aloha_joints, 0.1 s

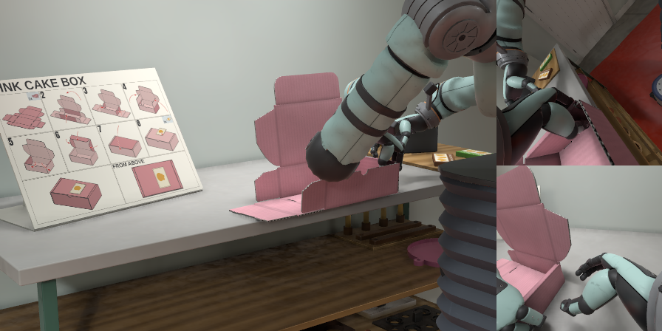R joints 55 58 -67 101 83 -25 67, 501 -82 74, -22 74 -64, 98 16 -14, 48, tips 13 9 104, 18 70 106, 3 70 105. L joints 42 19 -41 101 75 -96 5, 428 -12 30, 7 13 -99, -14 98 12, 4, tips 12 -34 103, 16 -50 104, 3 -52 104. Torso joints 236. Base. Camera -718 1144 385, 81 -56 -20, -57 -82 -2
[0.739, 0.330, -0.724, 1.755, 1.316, -1.672, 0.090, 0.05, 0.012, -0.034, 0.103, 0.016, -0.050, 0.104, 0.003, -0.052, 0.104, 0.963, 1.010, -1.171, 1.765, 1.450, -0.440, 1.163, 0.60, 0.013, 0.009, 0.104, 0.018, 0.070, 0.106, 0.003, 0.070, 0.105, 0.236, 0.000, 0.000, 0.000]

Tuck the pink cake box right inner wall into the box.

[0.739, 0.333, -0.724, 1.760, 1.318, -1.676, 0.094, 0.00, 0.017, -0.059, 0.089, 0.017, -0.032, 0.097, 0.004, -0.044, 0.100, 0.963, 1.010, -1.171, 1.766, 1.449, -0.440, 1.164, 0.59, 0.013, 0.009, 0.104, 0.017, 0.069, 0.106, 0.003, 0.070, 0.105, 0.236, 0.000, 0.000, 0.000]
